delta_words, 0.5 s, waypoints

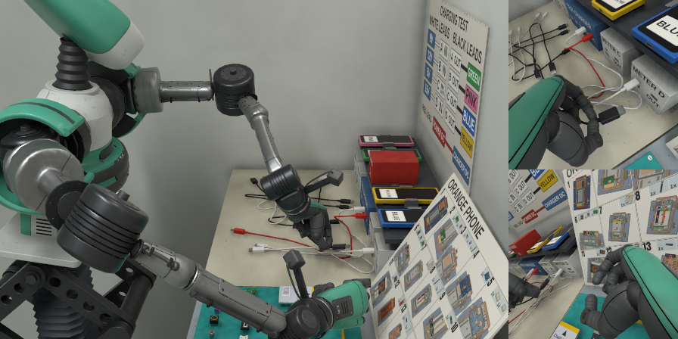R 141 622 1001, -4 36 93, 99 -10 9, 6, tips 17 31 106, 18 62 108, 6 43 74, -10 40 66, -21 39 60. L 147 654 1198, 34 93 -16, -24 -8 -97, 0, tips 17 -39 106, 19 -53 109, 7 -45 63, -10 -43 56, -22 -42 51. Base. Camera 714, -1 36 93, 100 2 0

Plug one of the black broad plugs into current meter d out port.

R right 0 open 1i500500500m500500501r500499500l500500500 L right 33 down 30 near 9 ccw 13t503480486i505520483m500500500r500500500l501500500 B500500500
